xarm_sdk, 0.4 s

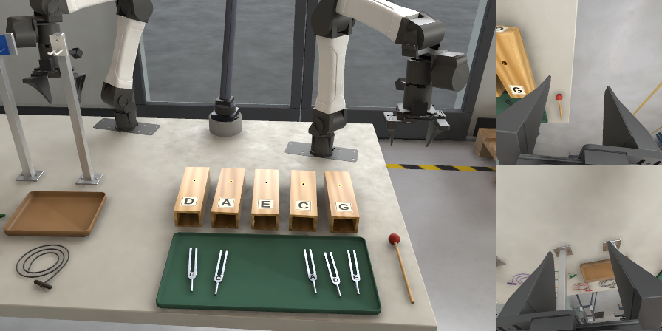R 216 -381 951, 24 9 -97, -25 97 3, 75. L 212 512 945, 18 6 -98, -10 99 4, 75. Camera 1257 414 1495, -82 -22 -53, -26 97 0
right.set_servo_cartesian([216.1, -381.3, 951.2, 178.2, 14.9, -165.9])
right.set_gripper_position(850)
left.set_servo_cartesian([212.0, 511.6, 945.1, 177.7, 10.4, -174.8])
left.set_gripper_position(850)

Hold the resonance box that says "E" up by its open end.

right.set_servo_cartesian([218.0, -330.5, 970.5, 181.1, 22.3, -151.4])
left.set_servo_cartesian([233.8, 423.2, 935.6, 177.7, 15.4, -172.9])
